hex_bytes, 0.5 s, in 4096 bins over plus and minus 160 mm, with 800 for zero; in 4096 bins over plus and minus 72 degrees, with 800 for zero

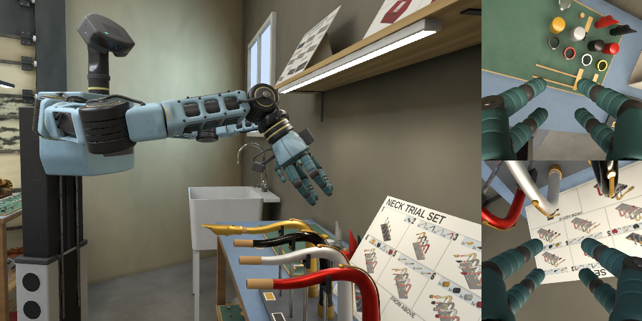R 162 115 735, 56 82 -16, 28 0 96, 38, tips 19 -26 131, 19 28 131, -19 27 131, -19 -27 131. L 184 151 1309, 22 96 -16, 42 -24 -88, 30, tips 18 23 131, 19 -23 131, -19 -23 131, -19 23 131. Base. Camera 427, 0 7 100, 100 -1 0

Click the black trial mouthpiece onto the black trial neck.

7FF81A7FA7FB7F9802A9D80080080080080080080080080080080080080D7ED801800800800BB8800800800800800800800800800800800800B79C199C8
